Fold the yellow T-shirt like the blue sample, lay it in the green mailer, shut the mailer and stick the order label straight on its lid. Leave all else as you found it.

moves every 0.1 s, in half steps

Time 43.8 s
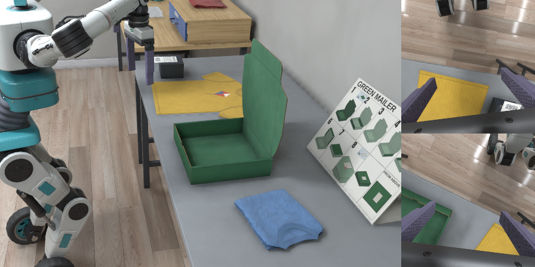C530 R451649592500600500446500584128e417596527 L423643684500600500446500584128e361588725

hold
B504500500
B514500500
B528500500
B541500499
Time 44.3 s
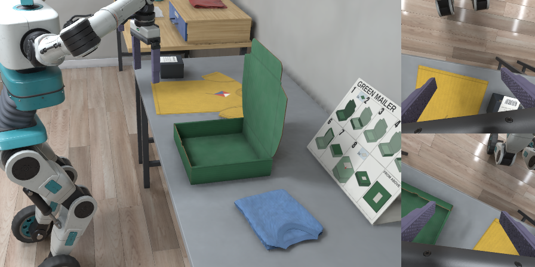C530 R458648597500600500446500584128e422596530 L430643688500600500446500584128e366588728

B551500499
B557500499
B560500500
B558500500
B553500499
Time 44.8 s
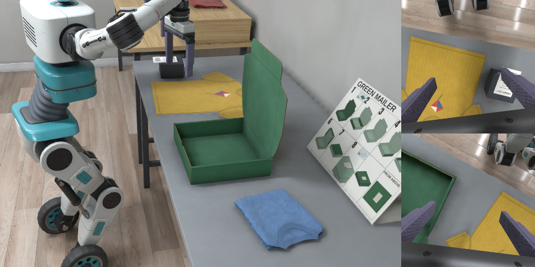C530 R486649614500600500447500585128e448596547 L457644705500600500447500585128e392588744

B545500499
B534500500
B520500500
B507500499
B502500492
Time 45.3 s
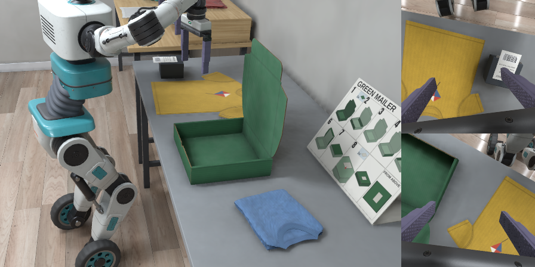C530 R496649620500600500447500585128e462595556 L468643712500600500447500585128e406588753

B504500479
B508500465
R502502499 L504502500 B512499453
L501500497 B515499443
R501500497 B518499436
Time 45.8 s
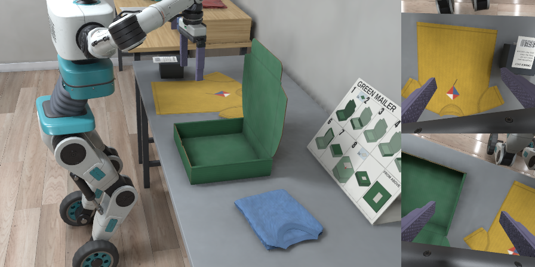C530 R494648602500600500462500593128e450596546 L482643697500600500462500593128e424588749

B519499430
R500500500 B519499428
B518499428
B518499431
B516499437
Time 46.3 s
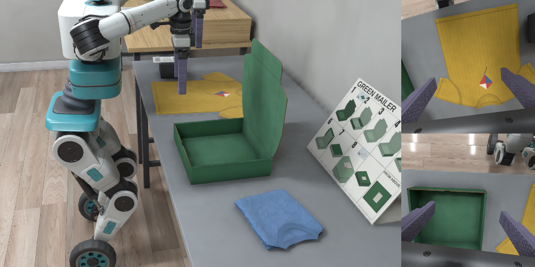C530 R484648576500600500489500599128e427596533 L499643671500600500488500599128e458588736

B514499445
B511499455
B508500467
B505500481
R501500502
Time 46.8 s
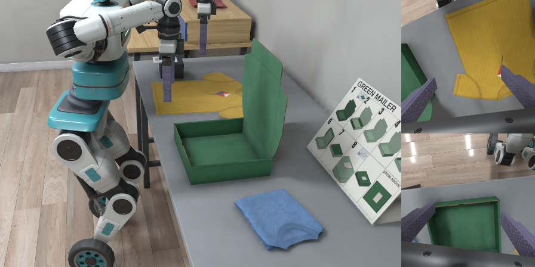C530 R477648564500600500502500600128e413596529 L504643656500600500502500600128e474588725

R501500502 L499500503
hold
hold
L502500499
hold
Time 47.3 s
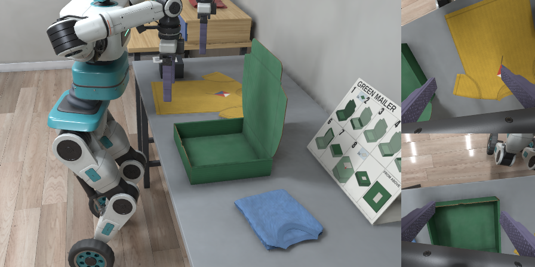C530 R478649565500600500501500600128e413596529 L504643657500600500501500600128e474588725

hold
L509506504499484498497
L516510510498470496494
L520512512495464496500
L520512512495464496500
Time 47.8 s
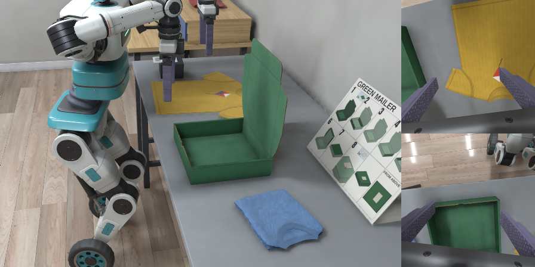C530 R478649565500600500501500600128e413596529 L508646659503600498479502598122e474588727

L520512512496464497497
L519512510498464496493
L520512512497464495500
L520510512497466495497
L520510512496466497500
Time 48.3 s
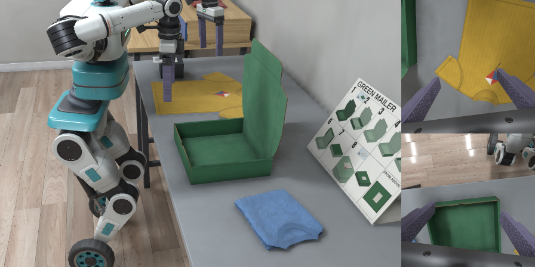C530 R478648565500600500501500600128e413596529 L513649662507600497448506585112e474588731

L520512512496464497497e495494507
L520512512497464495500
L519512510497466495497
L519512510497466495500
L520512512498464496497
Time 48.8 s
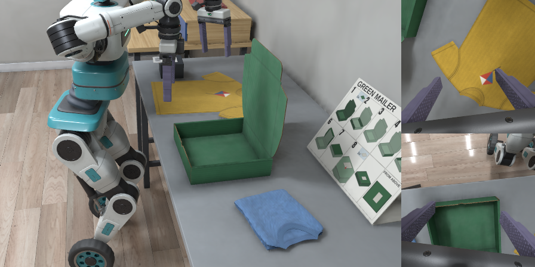C530 R478648565500600500501500600128e413596529 L518652665512599498422511562103e473587732

L520510512496464497500
L520512512495464496496
L518512513497466495500
L518512513497466495497
L520512512497464495500
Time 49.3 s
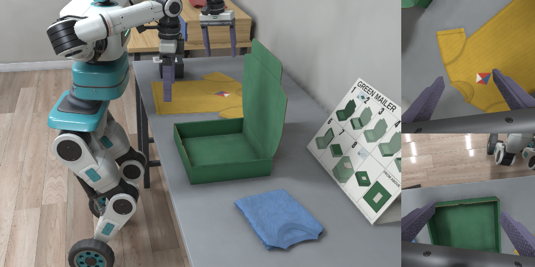C530 R478648565500600500501500600128e413596529 L524656669517599499406516531096e473587733

L521512514498464496497
L520510512496466497500
L518512513495466496497
L519512515497464495500e497494495
L520512512497464495497e498494492
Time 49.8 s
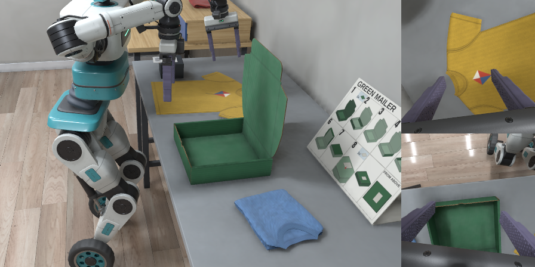C530 R478649565500600500501500600128e413596529 L529659673520598503402520497087e473587732

L519516506494466497500e503502496
L520522503491466496497
L522524502489466492500
L523524501489468492497
L523524501490468494500
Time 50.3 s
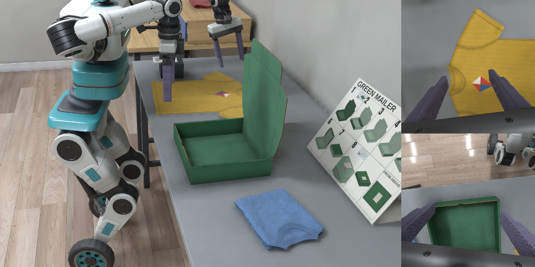C530 R478648565500600500501500600128e413596529 L535665674525597501410523464081e474589732

L523524501488466495497
L522524502487466493500
L522522502489468492497
L522522502489468492500
L523522501490466494500
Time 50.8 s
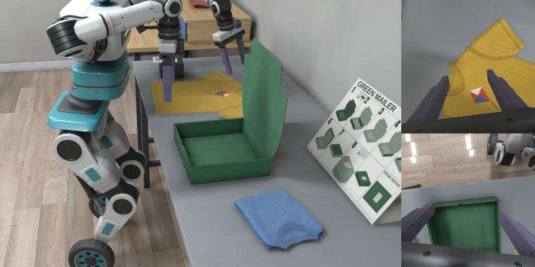C530 R478649565500600500501500600128e413596529 L542672674530595500428523435075e475591732

L522522502490466494500
L522524502489468492495
L522524502489468492500e502502490
L522522502488466495497
L523522501488466495500
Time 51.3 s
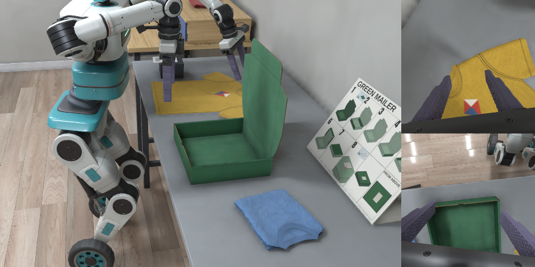C530 R478649565500600500501500600128e413596529 L548678675536593501454518413067e477593729

L524524503489466492497
L522522504489468492500
L522522502489468492497e510518493
L522522502490466494500e512526496
L522524504490466494497e512530496
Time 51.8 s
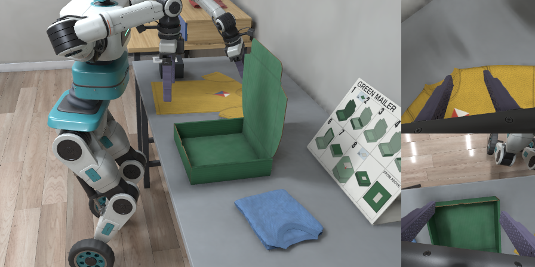C530 R478648565500600500501500600128e413596529 L554684675541591504486510402058e479598727

L521524505489466492500
L522522502487468493497
L522522502488468495500
L521522505490468494500e509524486
L513514502495480496500e504518495
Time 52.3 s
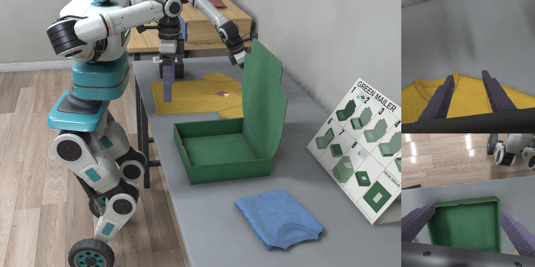C530 R478649565500600500501500600128e413596529 L560691676544589507516500401055e481604723

hold
hold
hold
hold
R500500500500502500500
R499502498502506499500
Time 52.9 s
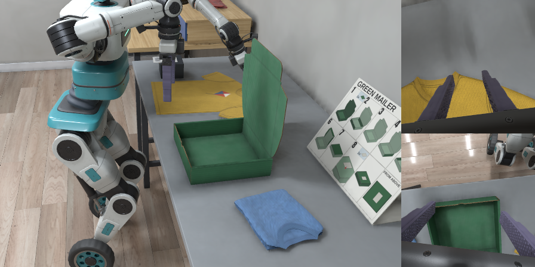C530 R478649565500600500503500600128e413596529 L560691676545589508517500401055e482605723

R498504496502510499500 L500500500
R498508496504514500500
R498510496507520501500
R497512495507526501500
R497516495509530500500e486522491
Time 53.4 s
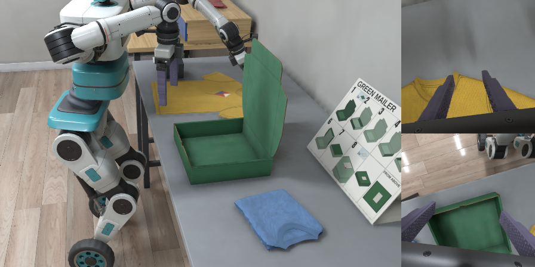C530 R477651564501600506522494597128e411600527 L560691676545589508517500401055e482605723

R497520495509534500500
R496522497512538501500
R496524502514542504500
R498528505514544506500e493538490
R501530511517546507500e491540491
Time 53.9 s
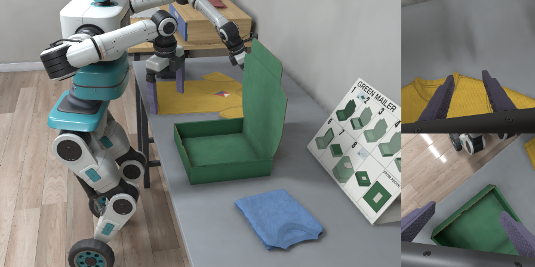C530 R476658564502598518558484580128e408611524 L560691676545589508517500401055e482605723

R502532517518548509500
R506534524519550510500
R508534532520550512500
R510534540520550517500e512554498 Le500500500
R512534548520550521500e516546501
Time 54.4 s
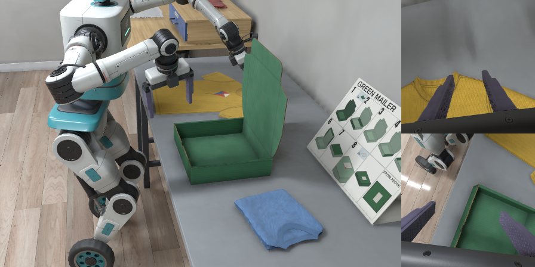C530 R478668573503594535590482540128e410627522 L560691676545589508517500401055e482605723

R515530558520548521500e528558506
R515528567519544524500e536560508
R514524574518544526500
R514518583518542529500
R513514590516538530500e559552526
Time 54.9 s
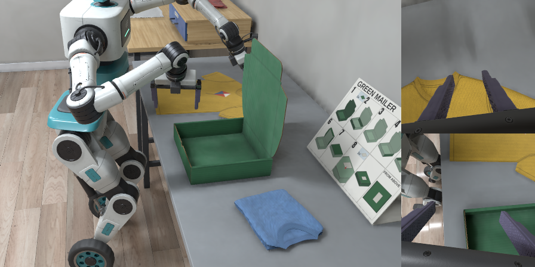C530 R482674593498586550600504498128e421643526 L560691676545589508517500401055e482605723

R512510595511536530500e562538528
R506504598508534532500e566530531
R500500599504532534500e570524535
R496498599499530532500e573516541
R491496599495528530500e572508543
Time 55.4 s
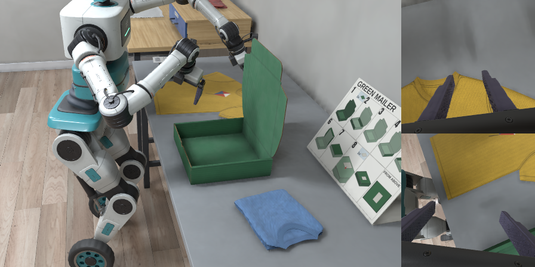C530 R483675621488583555589534469128e441652535 L560691676545589508517500401055e482605723

R485494596493526529500e572500548
R481494589489524526500e572492550
R477496585485524524500e568484552
R471498578482526521500e565476554
R468500569478526518500e560470554
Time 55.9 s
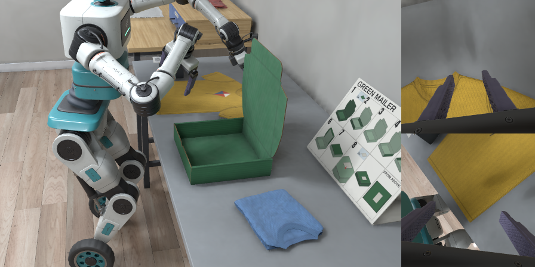C530 R476674645480587546569546444128e461648550 L560691676545589508517500401055e482605723

R468502560476524515500e556466554
R469506552476524510500e550462557
R470510545476526506500e543456552
R471512535475526504500e537456548
R475512526476524501500e531460551
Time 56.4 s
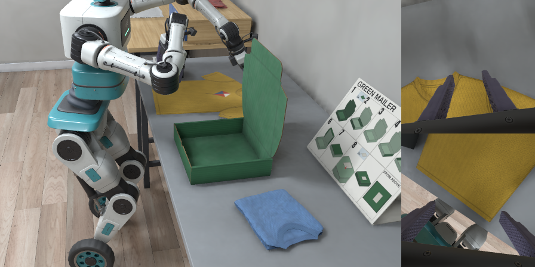C530 R468677657482594528549533420128e474637565 L560691676545589508517500401055e482605723

R477514521477524499500e527458551
R481516515478524496500e521454545
R485516510479522495500e518456543
R488516507483522493500e512462536
R490516503485520492500e509466534
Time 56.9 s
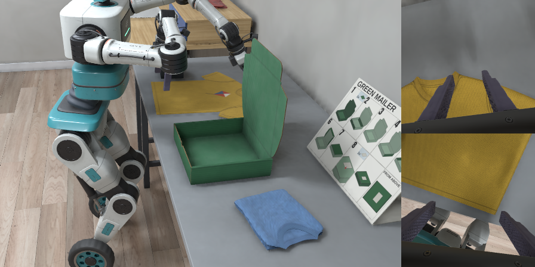C530 R464681661492599512531514406128e480626578 L560691676544589508517500401055e482605723

R494512501485518492500e508466532
R496510497487516493500e505474527
R498510496490512494500e502478526
R498510496492510493500e502484521
R499506498495508494500e501486515
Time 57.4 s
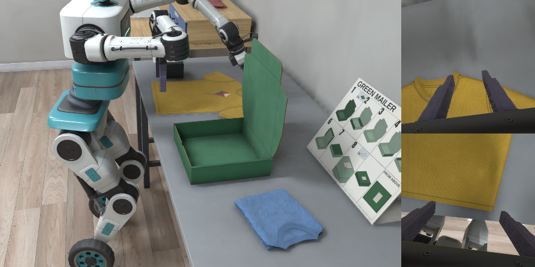C530 R463684660499600501519502402128e481618586 L560691676545589508517500401055e482605723

R501504497496506497500
hold
hold
hold
R498516501500500500482 L497508499
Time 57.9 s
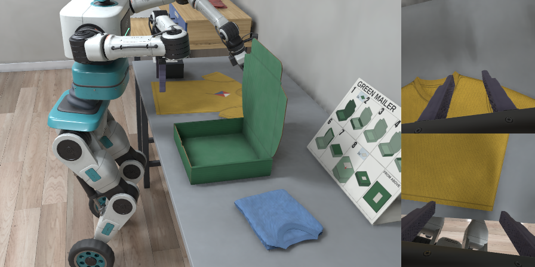C530 R463685660500600500517500401128e482617587 L560691676545589508517500401055e482605723

R496532500500500500464 L496518500
R496538500 L494524501499500498500
R497538499500500500460 L496522500
R497538499499500498477 L495520498
R496538502500498500477 L495520498
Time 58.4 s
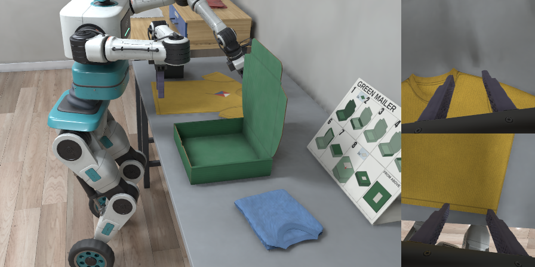C530 R462696660500600500517500401063e482623588 L558697676545589508517500401055e482607723

R496538500 L493522499e503516505
R497536499500500500500 L495522498e503516505
R500532500 L497522499e502510499
R500528500 L500524500e503512496
R499528498 L500528500e504522500
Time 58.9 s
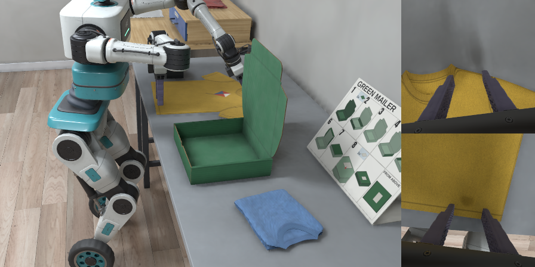C530 R461705660500600500517500402055e482628588 L557704676545589508517500401055e483611723

R500524500 L500526500e504522503
R500514500 L500516500
L500504500
hold
R500500500
hold
R500502500 L501500502
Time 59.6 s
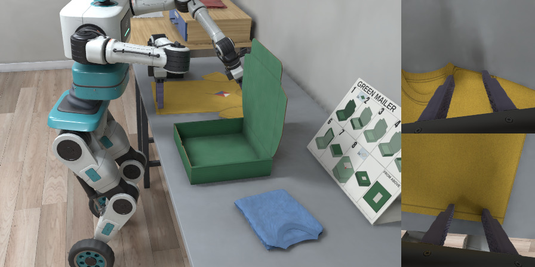C530 R461707660500600500517500402055e482630588 L557706676545589508517500401055e484614723

R500504500 L503502501
R500506500
R500506500 L500504500
R500506500
R500506500 L500502500
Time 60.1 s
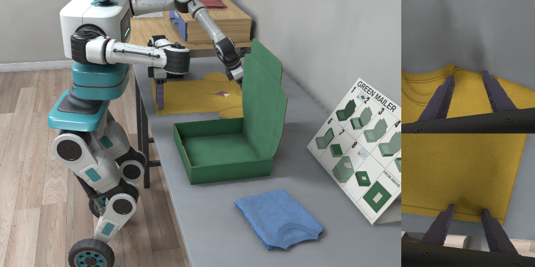C530 R461709660500600500517500402055e482631588 L558707676545589508517500401055e484614723

R500506500 L502502499
hold
L500502500
L500504500
hold
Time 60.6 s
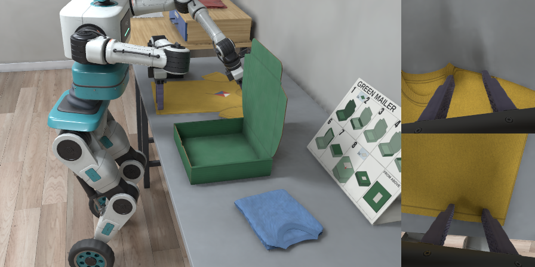C530 R461709660500600500517500402054e482631588 L558707676545589508517500401055e484615723

hold
hold
L503502501
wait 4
R500504500500500500495 L502504499500500500494
R500506500
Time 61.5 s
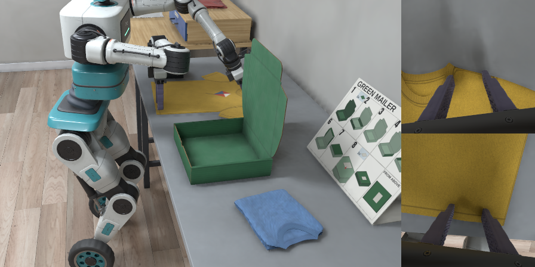C530 R461709660500600500517500402054e482631588 L558708676545589508517500401055e484615723

hold
hold
hold
hold
R500506500500500500495 L501504502498500501496
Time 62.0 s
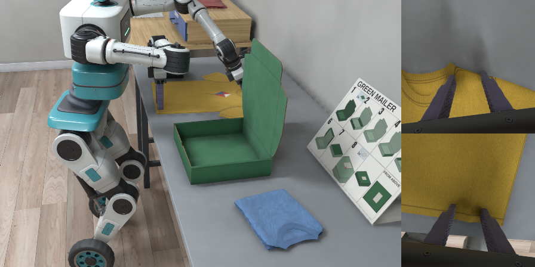C530 R461709660500600500517500402050e482631588 L558708676545589508517500401049e484615723

hold
R500506500498500501495 L503506501500500500495
hold
R501506497500500500495 L500504500500500500495
hold
